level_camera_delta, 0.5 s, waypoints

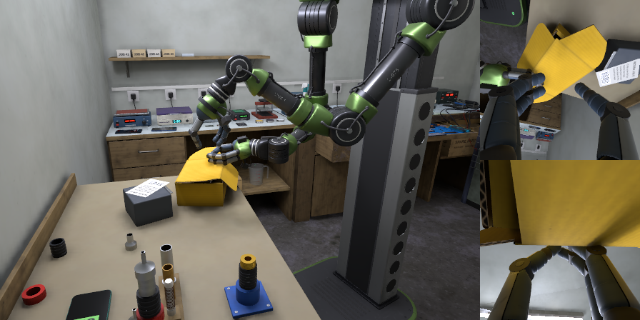R -100 372 1065, -95 18 -26, 30 23 -92, 0, tips 0 -7 145, 12 3 146, -12 2 146. L -96 280 941, -14 95 27, -84 3 -54, 45, tips 0 32 146, 12 -31 147, -12 -30 146. Base. Camera 485, 0 34 94, 100 0 0

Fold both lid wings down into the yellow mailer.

R499503501501500500501t500501499i500500500m500499500 L502519506501533474501t500500500i500500500m500500500 B500500500
